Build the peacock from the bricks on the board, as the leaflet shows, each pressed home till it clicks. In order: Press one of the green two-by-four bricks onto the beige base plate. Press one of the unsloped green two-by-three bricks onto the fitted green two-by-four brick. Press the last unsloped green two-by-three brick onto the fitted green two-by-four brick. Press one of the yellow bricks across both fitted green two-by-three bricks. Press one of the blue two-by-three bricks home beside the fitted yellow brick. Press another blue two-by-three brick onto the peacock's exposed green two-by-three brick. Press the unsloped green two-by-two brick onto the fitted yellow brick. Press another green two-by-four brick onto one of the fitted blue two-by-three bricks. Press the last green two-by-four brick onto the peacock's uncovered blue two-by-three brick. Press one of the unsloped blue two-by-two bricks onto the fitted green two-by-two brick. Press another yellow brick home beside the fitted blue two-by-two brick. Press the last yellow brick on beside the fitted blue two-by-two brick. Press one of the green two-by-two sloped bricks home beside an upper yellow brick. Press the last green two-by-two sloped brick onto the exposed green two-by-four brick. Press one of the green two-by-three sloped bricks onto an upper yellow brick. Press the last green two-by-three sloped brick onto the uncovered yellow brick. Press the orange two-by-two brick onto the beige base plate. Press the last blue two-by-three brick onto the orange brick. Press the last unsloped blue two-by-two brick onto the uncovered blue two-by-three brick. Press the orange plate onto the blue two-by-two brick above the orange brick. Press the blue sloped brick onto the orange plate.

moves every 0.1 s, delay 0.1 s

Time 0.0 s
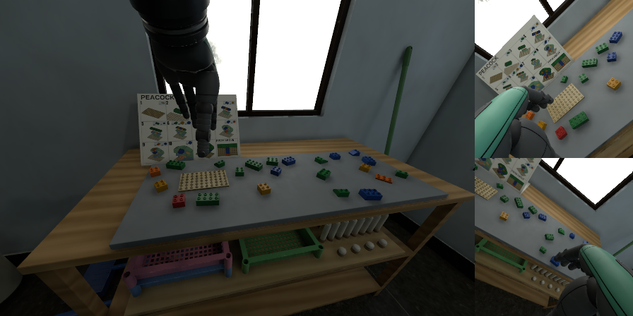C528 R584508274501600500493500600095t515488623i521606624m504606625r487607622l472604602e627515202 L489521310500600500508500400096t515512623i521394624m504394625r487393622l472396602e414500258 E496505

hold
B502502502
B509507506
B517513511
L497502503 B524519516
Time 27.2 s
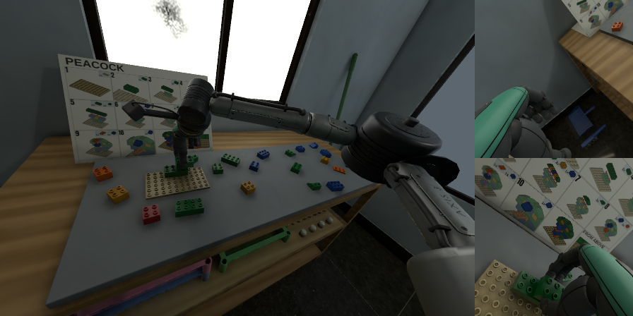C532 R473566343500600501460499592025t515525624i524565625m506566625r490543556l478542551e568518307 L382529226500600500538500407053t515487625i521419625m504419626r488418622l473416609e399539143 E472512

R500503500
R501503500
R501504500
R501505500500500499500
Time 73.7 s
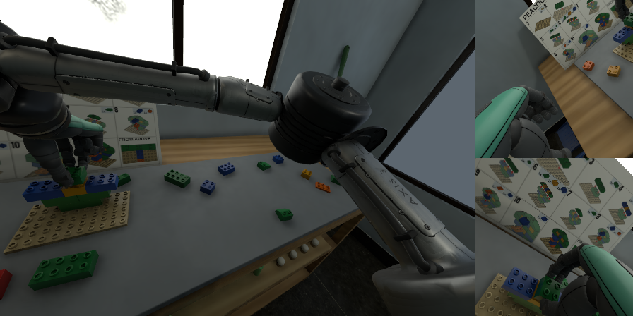C532 R434557306496600500461499592026t515524624i523564626m506565625r490543556l478542551e529511300 L382529226500600500538500407053t515487625i521419625m504419626r488418622l473416609e399539143 E472512

R500504500
R501505500
R501508501499500499500
R500509501
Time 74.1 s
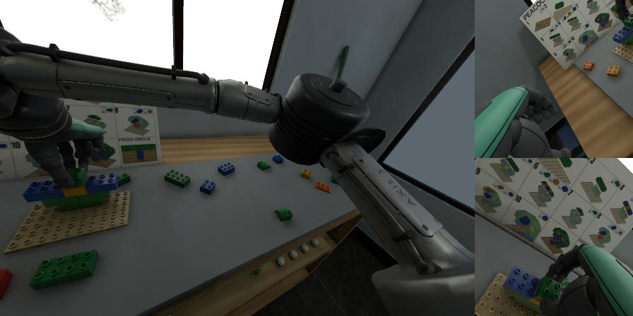C532 R434557307496600500461499592025t515524624i523564626m506565625r490543556l478542551e529512300 L382529226500600500538500407053t515487625i521419625m504419626r488418622l473416609e399539144 E472512

R500509500t503525492m500492497
hold
hold
R500504500t501513498i499492498m500496499
R500501500500500500500t500500501i500499500m499500500
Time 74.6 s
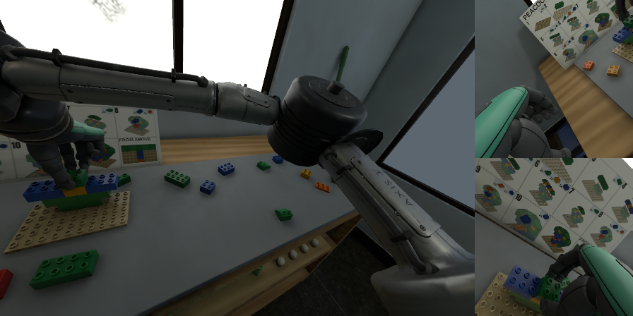C532 R434558307496600499461499592026t515524624i524564626m506565624r490543556l478542551e529512300 L382529226500600500538500407053t515487625i521419625m504419626r488418622l473416609e399539144 E472512

R500500500t500499500i500501500m500501500
R500499500t500499500i500502500m500502500
R502493501t500499499i500502500m500502500
R505487503500503500500t500498500i500503500m500503500
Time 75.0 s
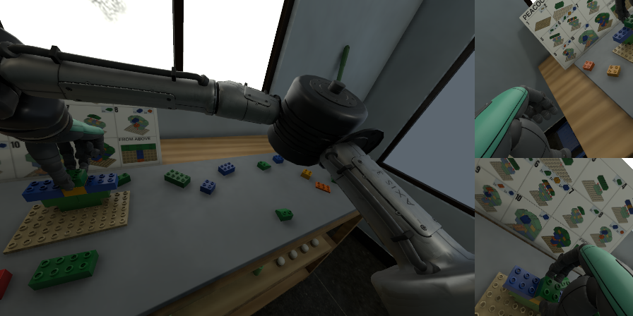C532 R434556307496600499461499592031t515521624i524566626m506568625r490543556l478542551e530512300 L382529226500600500538500407053t515487625i521419625m504419626r488418622l473416609e399539144 E472512

R516486511500509499500t500493499i500511499m500509500r500498504l500499502e507489499
R527490520500516499500t500490500i500515499m500513500l501498505
R539498530500523499500t500493500m500511501r500498507l500499504
R548508536499528498500i500506500r500500504
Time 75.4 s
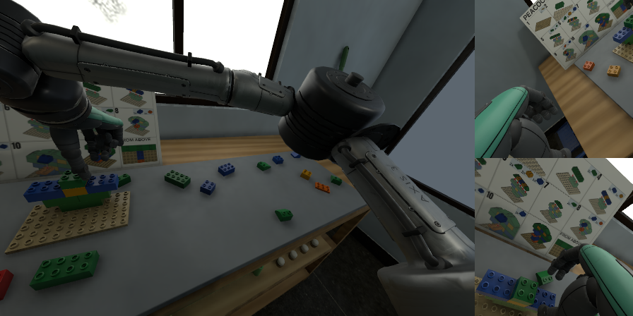C532 R445554315497600500483500598052t515512624i524580625m506579625r490541560l478540555e535509302 L382529226500600500538500407053t515487625i521419625m504419626r488418622l473416609e399539144 E472512

R551513538499529498500r500500504l500500502e524503508
R550514537500529498500r500500502e523502506
R543515532500525498500r500500502e518504505
R534517525500520498500r500500502l500500502
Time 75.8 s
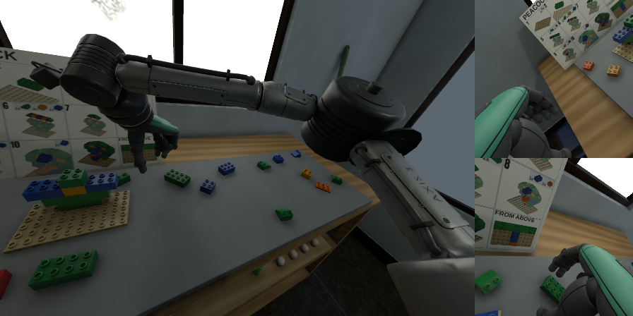C532 R465559330498600500524501597054t515512624i524581625m506581626r490541564l478540557e545510304 L382529226500600500538500407053t515487625i521419625m504419626r488418622l473416609e399539143 E472512

R521517515500513498500
R509513507
Rr500499501l501500501
hold
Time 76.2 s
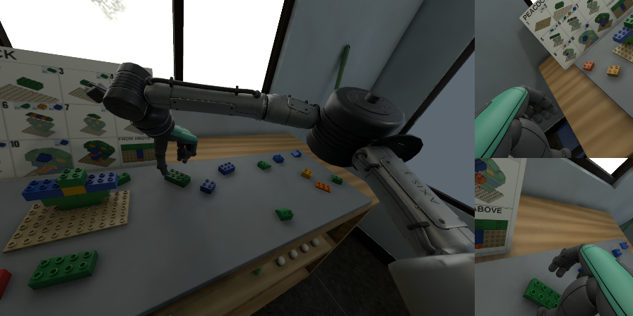C532 R471564334500600500535500594054t515512624i524581625m506581626r490541566l478540559e547513305 L382529226500600500538500407053t515487625i521419625m504419626r488418622l473416609e399539144 E472512

R500500499l501499501
R500500500500501500500
R500500500
hold
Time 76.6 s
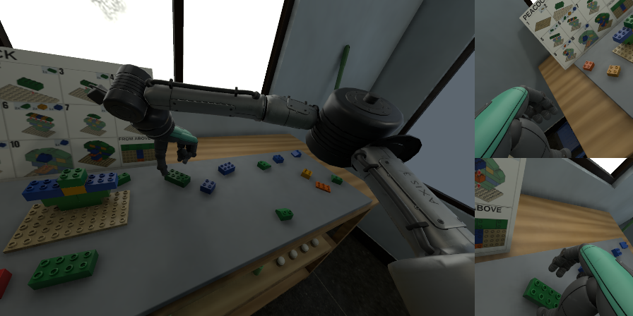C532 R471565334500600500536500593054t515512624i524581625m506581626r490540566l479539560e547513305 L382529226500600500538500407053t515487625i521419625m504419626r488418622l473416609e399539144 E472512

R500501499t500503500i500497500m500497500
R502507499t500505500i500495500m500495500
R503514499t500505500i500495500m500495500
R503519500t500505500i500495500m501495500
R501519500t500504500i500495500m501495500
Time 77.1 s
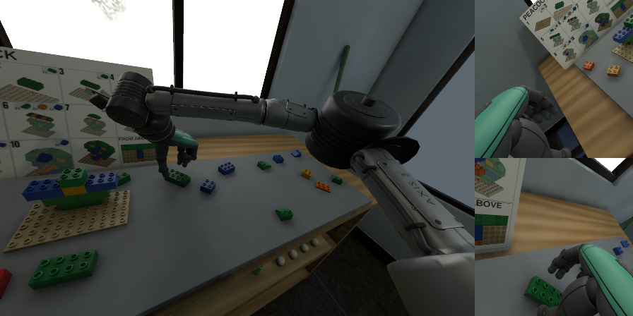C532 R472569334500600500536500593045t515516624i524577625m506576626r490540566l479539560e547515306 L382529226500600500538500407053t515487625i521419625m504419626r488418622l473416609e399539144 E472512

R500512500t500504500i500495500m500495500
R500505500t500504500i500495500m500494500
Rt500504500i500495500m500494500
Rt500504500i500495500m500494500
